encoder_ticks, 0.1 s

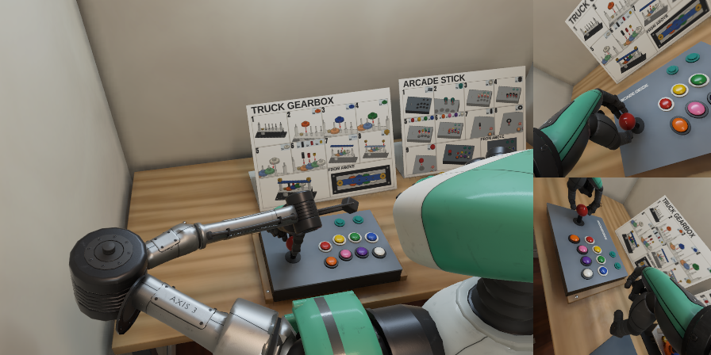R joints 85 74 -74 133 -103 60 -158, 420 -147 125, 0 1 -100, 76 65 1, 29, tips 16 17 107, 16 77 107, 6 44 75, -10 40 66, -21 39 60. L joints 121 61 -115 137 57 -74 87, 431 157 104, -1 0 -100, -100 -8 1, 31, tips 15 -23 125, 24 -70 126, 6 -68 126, -10 -40 66, -21 -39 60. Torso joints 238. Base. Camera -159 308 789, 77 -13 -63, -18 -98 -2
3020,2885,1202,3565,878,2730,248,29,16,17,107,16,77,107,6,44,75,-10,40,66,-21,39,60,3429,2739,737,3606,2701,1206,3037,31,15,-23,125,24,-70,126,6,-68,126,-10,-40,66,-21,-39,60,238,0,0,2048

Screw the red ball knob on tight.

3020,2885,1202,3566,878,2730,249,29,15,17,107,16,77,107,6,44,75,-10,40,66,-21,39,60,3428,2773,735,3607,2705,1264,2934,13,15,-28,125,24,-69,126,6,-63,126,-10,-41,66,-21,-39,60,238,0,0,2048
